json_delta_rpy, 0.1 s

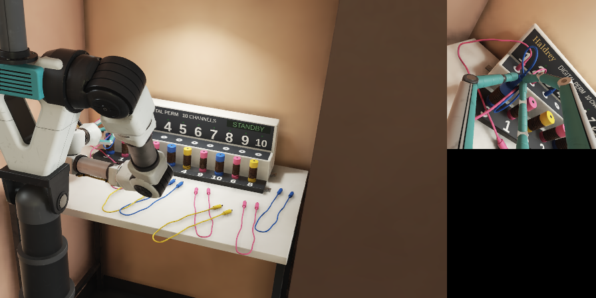R 645 128 125, 97 -1 -23, 5 -97 23, 4, tips 0 -13 197, 4 5 196, -3 5 197. Base. Camera -886 -646 864, 88 19 -43, 25 -97 8

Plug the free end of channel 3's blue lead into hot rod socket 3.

{"arm": {"position": {"x": 0.2, "y": 0.5, "z": 6.7}, "grip": 0.30, "thumb": {"thumb_x": 0.0, "thumb_y": -2.4, "thumb_z": 0.7}, "index": {"index_x": 2.5, "index_y": 0.7, "index_z": 2.6}, "middle": {"middle_x": -3.5, "middle_y": 2.3, "middle_z": 3.0}}}
